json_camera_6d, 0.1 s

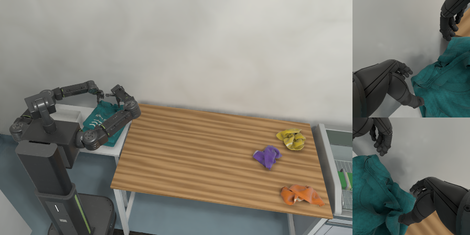R -426 -107 2202, -4 79 61, 1 -61 79, 62, tips 12 2 104, 18 77 106, 3 76 105, -11 76 102, -23 78 91. L -577 -132 2220, -6 79 61, -20 59 -78, 62, tips 13 -2 104, 18 -76 105, 3 -77 105, -10 -77 102, -23 -76 91. Base. Camera 1651, 3 -69 -72
{"right": {"position": [-0.426, -0.107, 2.202], "rotation": [-0.999, -0.035, -0.013, 0.011, -0.612, 0.791], "gripper": 0.062, "thumb": [0.012, 0.002, 0.104], "index": [0.018, 0.077, 0.106], "middle": [0.003, 0.076, 0.105], "ring": [-0.011, 0.076, 0.102], "little": [-0.023, 0.078, 0.091]}, "left": {"position": [-0.577, -0.132, 2.220], "rotation": [0.977, 0.174, -0.122, -0.203, 0.589, -0.783], "gripper": 0.062, "thumb": [0.013, -0.002, 0.104], "index": [0.018, -0.076, 0.105], "middle": [0.003, -0.077, 0.105], "ring": [-0.010, -0.077, 0.102], "little": [-0.023, -0.076, 0.091]}, "base": [0.000, 0.000, 0.000]}

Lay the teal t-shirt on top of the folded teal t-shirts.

{"right": {"position": [-0.432, -0.115, 2.187], "rotation": [-0.999, -0.042, -0.008, 0.020, -0.627, 0.779], "gripper": 0.062, "thumb": [0.012, 0.001, 0.104], "index": [0.018, 0.077, 0.105], "middle": [0.003, 0.076, 0.105], "ring": [-0.011, 0.077, 0.102], "little": [-0.023, 0.078, 0.091]}, "left": {"position": [-0.589, -0.137, 2.194], "rotation": [0.967, 0.201, -0.155, -0.247, 0.608, -0.754], "gripper": 0.062, "thumb": [0.013, -0.002, 0.104], "index": [0.018, -0.076, 0.105], "middle": [0.003, -0.077, 0.105], "ring": [-0.010, -0.077, 0.102], "little": [-0.023, -0.078, 0.091]}, "base": [0.000, 0.000, 0.000]}
